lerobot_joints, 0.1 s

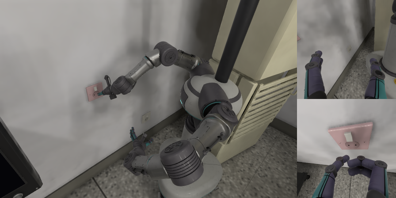R joints 127 -23 17 71 105 42 33, 503 -50 708, 74 -34 -59, -54 -81 -21, 0, tips 0 0 96, 8 7 72, -8 7 72. L joints 109 53 28 105 22 -51 -74, 285 117 626, -7 -96 -27, -91 17 -39, 83, tips 0 50 96, 8 -49 97, -8 -49 97. Torso joints 28. Camera 261 607 1212, 1 -79 -62, -100 -5 5
{"right_j1.pos": 127.0, "right_j2.pos": -23.1, "right_j3.pos": 16.9, "right_j4.pos": 70.7, "right_j5.pos": 104.6, "right_j6.pos": 42.5, "right_j7.pos": 33.3, "right_grip.pos": 0, "right_thumb_x.pos": 0.0, "right_thumb_y.pos": -0.1, "right_thumb_z.pos": 96.4, "right_index_x.pos": 7.6, "right_index_y.pos": 7.1, "right_index_z.pos": 71.5, "right_middle_x.pos": -7.6, "right_middle_y.pos": 7.1, "right_middle_z.pos": 71.5, "left_j1.pos": 108.7, "left_j2.pos": 52.7, "left_j3.pos": 27.7, "left_j4.pos": 104.6, "left_j5.pos": 22.5, "left_j6.pos": -51.1, "left_j7.pos": -73.8, "left_grip.pos": 100, "left_thumb_x.pos": 0.0, "left_thumb_y.pos": 50.0, "left_thumb_z.pos": 96.0, "left_index_x.pos": 7.6, "left_index_y.pos": -49.4, "left_index_z.pos": 96.7, "left_middle_x.pos": -7.6, "left_middle_y.pos": -49.4, "left_middle_z.pos": 96.7, "t1.pos": 28.4}

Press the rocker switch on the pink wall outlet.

{"right_j1.pos": 125.6, "right_j2.pos": -19.7, "right_j3.pos": 19.3, "right_j4.pos": 69.7, "right_j5.pos": 100.7, "right_j6.pos": 44.1, "right_j7.pos": 32.6, "right_grip.pos": 0, "right_thumb_x.pos": 0.0, "right_thumb_y.pos": 0.1, "right_thumb_z.pos": 96.5, "right_index_x.pos": 7.6, "right_index_y.pos": 7.2, "right_index_z.pos": 71.6, "right_middle_x.pos": -7.6, "right_middle_y.pos": 7.2, "right_middle_z.pos": 71.6, "left_j1.pos": 108.7, "left_j2.pos": 52.7, "left_j3.pos": 27.7, "left_j4.pos": 104.6, "left_j5.pos": 22.5, "left_j6.pos": -51.1, "left_j7.pos": -73.8, "left_grip.pos": 100, "left_thumb_x.pos": 0.0, "left_thumb_y.pos": 50.0, "left_thumb_z.pos": 96.0, "left_index_x.pos": 7.6, "left_index_y.pos": -49.4, "left_index_z.pos": 96.7, "left_middle_x.pos": -7.6, "left_middle_y.pos": -49.4, "left_middle_z.pos": 96.7, "t1.pos": 28.5}
